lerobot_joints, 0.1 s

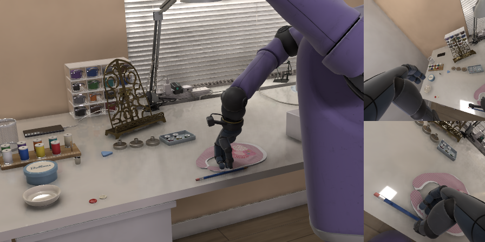R joints 84 36 -110 102 62 -72 126, 460 -182 24, -27 33 -91, 57 -71 -42, 25, tips 17 19 106, 26 59 106, 7 59 106. L joints 135 -2 -79 69 -93 100 -108, 473 -64 550, 0 0 -100, -100 0 0, 83, tips 17 11 104, 26 -92 107, 7 -92 107. Torso joints 319. Camera 91 1081 601, 35 -88 -32, -93 -36 -4
{"right_j1.pos": 84.4, "right_j2.pos": 36.2, "right_j3.pos": -110.4, "right_j4.pos": 101.9, "right_j5.pos": 62.3, "right_j6.pos": -72.3, "right_j7.pos": 126.2, "right_grip.pos": 30, "right_thumb_x.pos": 17.2, "right_thumb_y.pos": 19.1, "right_thumb_z.pos": 105.8, "right_index_x.pos": 26.3, "right_index_y.pos": 59.3, "right_index_z.pos": 105.8, "right_middle_x.pos": 7.2, "right_middle_y.pos": 59.3, "right_middle_z.pos": 105.8, "left_j1.pos": 134.9, "left_j2.pos": -2.2, "left_j3.pos": -79.3, "left_j4.pos": 69.4, "left_j5.pos": -92.9, "left_j6.pos": 100.2, "left_j7.pos": -108.5, "left_grip.pos": 100, "left_thumb_x.pos": 16.7, "left_thumb_y.pos": 10.8, "left_thumb_z.pos": 104.2, "left_index_x.pos": 26.3, "left_index_y.pos": -91.8, "left_index_z.pos": 106.6, "left_middle_x.pos": 7.2, "left_middle_y.pos": -91.8, "left_middle_z.pos": 106.6, "t1.pos": 319.5}

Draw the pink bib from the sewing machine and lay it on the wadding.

{"right_j1.pos": 85.9, "right_j2.pos": 36.9, "right_j3.pos": -109.4, "right_j4.pos": 103.8, "right_j5.pos": 63.6, "right_j6.pos": -74.3, "right_j7.pos": 126.2, "right_grip.pos": 33, "right_thumb_x.pos": 17.2, "right_thumb_y.pos": 19.2, "right_thumb_z.pos": 105.8, "right_index_x.pos": 26.3, "right_index_y.pos": 61.4, "right_index_z.pos": 106.9, "right_middle_x.pos": 7.2, "right_middle_y.pos": 61.3, "right_middle_z.pos": 106.9, "left_j1.pos": 134.9, "left_j2.pos": -2.2, "left_j3.pos": -79.3, "left_j4.pos": 69.5, "left_j5.pos": -92.9, "left_j6.pos": 100.2, "left_j7.pos": -108.4, "left_grip.pos": 100, "left_thumb_x.pos": 16.7, "left_thumb_y.pos": 10.8, "left_thumb_z.pos": 104.2, "left_index_x.pos": 26.3, "left_index_y.pos": -91.8, "left_index_z.pos": 106.6, "left_middle_x.pos": 7.2, "left_middle_y.pos": -91.8, "left_middle_z.pos": 106.6, "t1.pos": 319.4}
